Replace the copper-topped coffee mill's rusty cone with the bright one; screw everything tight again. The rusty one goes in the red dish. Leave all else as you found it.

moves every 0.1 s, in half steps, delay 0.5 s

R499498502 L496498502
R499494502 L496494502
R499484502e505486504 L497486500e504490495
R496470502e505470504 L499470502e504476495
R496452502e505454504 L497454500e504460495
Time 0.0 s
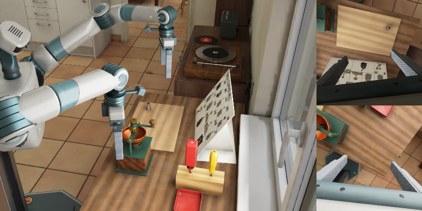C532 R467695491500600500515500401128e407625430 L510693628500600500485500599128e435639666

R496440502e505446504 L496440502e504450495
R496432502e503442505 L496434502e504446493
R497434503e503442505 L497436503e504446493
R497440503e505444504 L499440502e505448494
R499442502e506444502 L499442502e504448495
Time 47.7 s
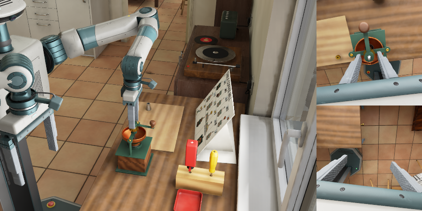C532 R423658423500600500464500407128e341587401 L476717552500600500480500402047e488633634

hold
hold
L499496502
L499488502
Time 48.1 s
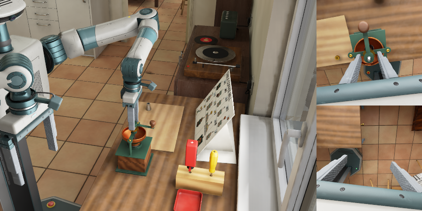C532 R423658423500600500464500407128e340587401 L476718552500600500480500402047e488634634

L499476502
L499454502e493474505
L499440504e489464509
L502438523e481466528
L507448548e473480553
L512468584e459502591
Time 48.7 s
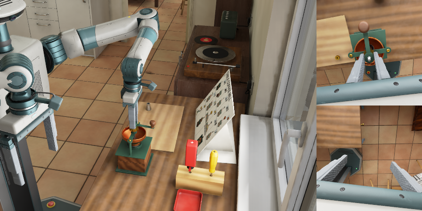C532 R423658423500600500464500407128e340587401 L476718552500600501480500402027e488634634

L519486613e446520616
L522502632e433532632
L524510639
L523516640
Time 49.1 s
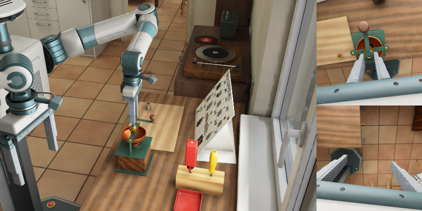C532 R423658423500600500464500407128e340587401 L476710552500600500480500402027e486629636

L524522639
L522530637
L522538634
L522550632
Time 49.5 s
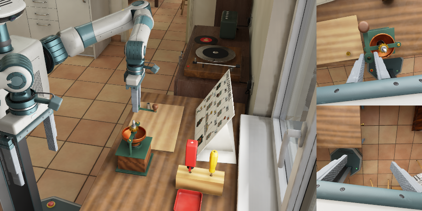C532 R423658423500600500464500407128e340587401 L479706568500600500480500402027e478631653

L521560626
L519572619
L517582609
L515596597
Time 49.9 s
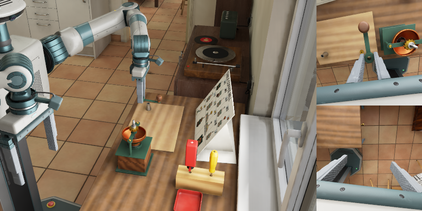C532 R423658423500600500464500407128e341587401 L483710590499600500480500402027e464639673

L514608583
L511620567
L507626553500500497500
L503632537
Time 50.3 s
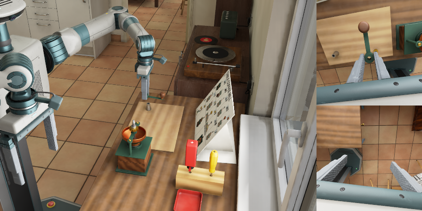C532 R423657424500600500464500407128e341587401 L487719611499600500480500402027e448649686

L501632524
L500616513e533510483
L499594504
L498564499
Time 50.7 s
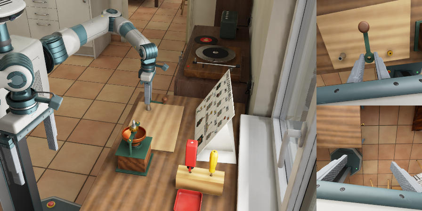C532 R423657424500600500464500407128e341587401 L489736625499600500480500402027e440654691

L498542499
L497522497
L497508500
hold
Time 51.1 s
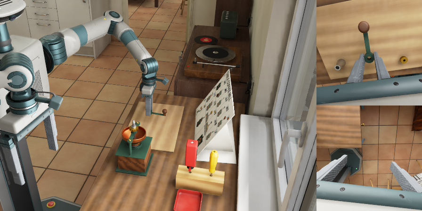C532 R423657424500600500464500407128e341587401 L490758630499600500480500402027e441656691

hold
hold
hold
L498498499
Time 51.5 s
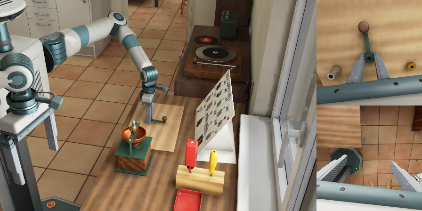C532 R423658424500600500464500407128e341587401 L490767630500600500480500402027e445657689

hold
hold
L498498499500500500519
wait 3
L498492499
L498484499
L498464499
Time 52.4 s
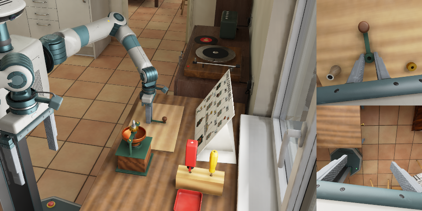C532 R423657424500600500464500407128e341587401 L490767630500600500480500402035e445657688

L497442500
L497414497
L497390492
L496374483
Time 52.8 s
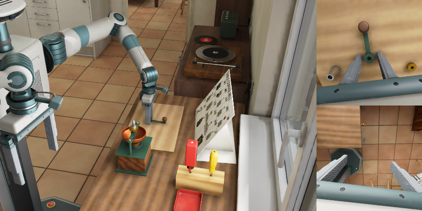C532 R423658424500600500464500407128e341587401 L490767630500600500480500402046e445657688

L493368471
L489370454
L486376436
L484386420
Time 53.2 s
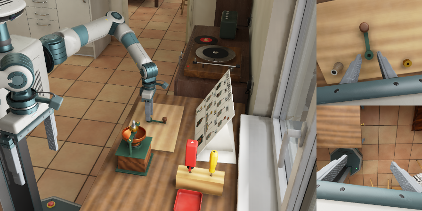C532 R423658424500600500464500407128e341587401 L490759630500600500480500402046e442656690

L480398407
L477410394e579462447
L475422384e591454433
L476434377
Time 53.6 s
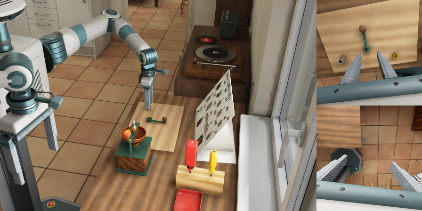C532 R423657424500600500464500407128e341587401 L490739626500600500480500402046e438654692

L473446372
L472456369499500502494
L471464365
L471472365e594454383
